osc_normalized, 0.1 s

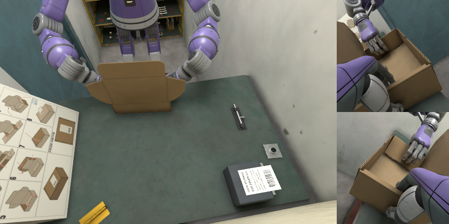R 462 -91 897, 0 2 -100, 9 100 2, 3, tips 16 39 123, 22 57 124, 4 58 123, -12 60 120. L 471 139 903, 1 -9 -100, -2 100 -9, 38, tips 16 -23 124, 21 -76 125, 4 -76 125, -12 -76 121. Base. Camera 978 122 1557, -53 2 -85, 8 100 -3

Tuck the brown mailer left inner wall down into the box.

[0.000, 0.000, 0.000, 0.000, 0.000, 0.000, 1.00, 0.000, 0.000, 0.000, 0.000, 0.000, 0.000, 0.000, 0.000, 0.000, 0.000, 0.000, 0.000, 0.000, 0.000, 0.000, 0.000, 0.000, 0.000, 0.35, -0.004, -0.007, 0.001, 0.000, 0.009, 0.000, 0.000, 0.000, 0.000, 0.000, 0.000, 0.000, 0.000, 0.000, 0.000]
